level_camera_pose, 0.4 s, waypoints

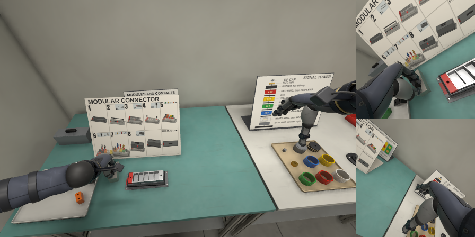R 326 318 310, 0 100 0, -10 0 99, 96, tips 15 -12 123, 21 106 124, 4 106 125, -13 107 122, -28 104 102. L -283 603 313, 0 100 0, 17 0 -99, 7, tips 15 -35 125, 25 -56 126, 6 -57 126, -10 -40 66, -22 -39 59. Base. Head -6 43. Camera 655, 0 68 73, 100 0 0
R582579328500600500490500599096t500500500i500500500m500500500r500500500l500500500 L429651328500600500517500401007t500500500i500500500m500500500r500500500l500500500 B500500500 E500500

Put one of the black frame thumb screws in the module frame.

L429646328500600500517500401000t501487496i498505498m500503498r500499497l501500498
